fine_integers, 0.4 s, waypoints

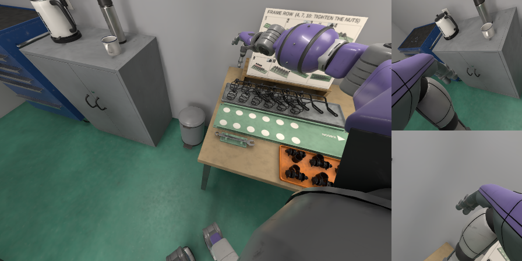R 629 -551 222, 44 -11 -89, 83 -33 45, 96, tips 15 -12 123, 24 105 124, 6 106 125, -10 40 66. L 566 210 512, 0 0 -100, -100 0 0, 96, tips 15 12 123, 24 -105 124, 6 -106 125, -10 -40 66. Base. Head -30 55. Camera 135 -36 559, 50 -29 -82, -50 -87 0
62941,-55135,22200,22650,15668,4318,9600,1504,-1226,12300,2398,10542,12434,592,10633,12533,-1034,3985,6583,56622,20997,51237,22207,-22205,33,9600,1508,1229,12299,2401,-10548,12431,612,-10619,12530,-1029,-3980,6592,0,0,0,-5241,9571

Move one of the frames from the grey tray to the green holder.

60584,-54761,18358,27682,11368,2605,9600,1492,-1200,12307,2312,10564,12424,594,10633,12532,-1036,3985,6576,56615,21005,51206,22215,-22207,3,9600,1506,1203,12307,2307,-10567,12423,617,-10620,12530,-1031,-3980,6582,-68,-47,-4,-5208,9563
